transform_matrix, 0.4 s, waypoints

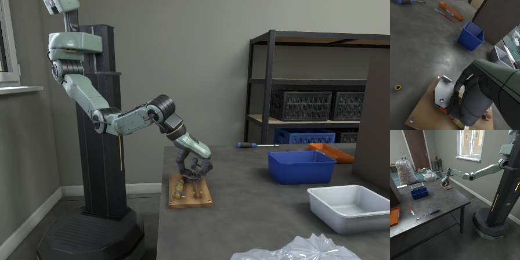R 330 705 30, -4 -9 -99, -33 94 -8, 4, tips 22 39 129, 25 71 130, 8 54 76, -14 52 68. Base. Camera 1058 903 361, -94 -26 -22, -26 96 1
matrix: -0.944 -0.329 -0.038 0.330 -0.324 0.941 -0.094 0.705 0.067 -0.076 -0.995 0.030; gripper: 0.004; thumb: 0.022 0.039 0.129; index: 0.025 0.071 0.130; middle: 0.008 0.054 0.076; ring: -0.014 0.052 0.068
base: 0.000 0.000 0.000

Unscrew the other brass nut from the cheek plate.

matrix: -0.986 0.162 -0.031 0.330 0.164 0.981 -0.098 0.703 0.014 -0.102 -0.995 0.030; gripper: 0.005; index: 0.024 0.073 0.130; middle: 0.008 0.053 0.083; ring: -0.013 0.049 0.076
